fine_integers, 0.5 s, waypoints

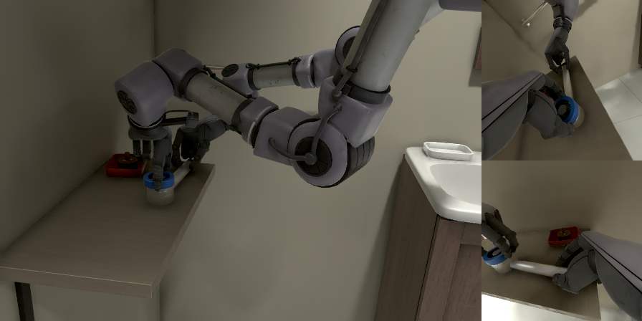R 592 19 20, -30 64 -70, 90 43 0, 14, tips 15 31 124, 21 59 125, 5 61 125, -12 43 56, -28 41 51. L 522 163 52, 2 0 -100, -65 76 -1, 52, tips 15 -13 124, 23 -80 126, 5 -81 126, -12 -43 56, -28 -40 51. Base. Camera -115 749 415, 56 -75 -35, -79 -61 4
59183,1944,2029,-12929,-20463,-5386,1404,1513,3094,12369,2147,5853,12473,500,6142,12516,-1177,4284,5599,-2783,4058,5100,52182,16299,5228,-10772,29328,-101,5232,1459,-1337,12403,2348,-8006,12567,500,-8131,12565,-1177,-4274,5554,-2772,-4002,5063,0,0,0

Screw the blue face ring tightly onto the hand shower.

58884,1903,1704,-12937,-20468,-5328,52,1812,6262,10971,2050,4085,11690,500,4494,11718,-1163,4245,5597,-2764,4069,5102,52030,15956,5073,-10772,29338,-98,3721,1616,-3535,12104,2249,-6801,12429,500,-6875,12254,-1156,-4198,5608,-2747,-3994,5080,5,3,1
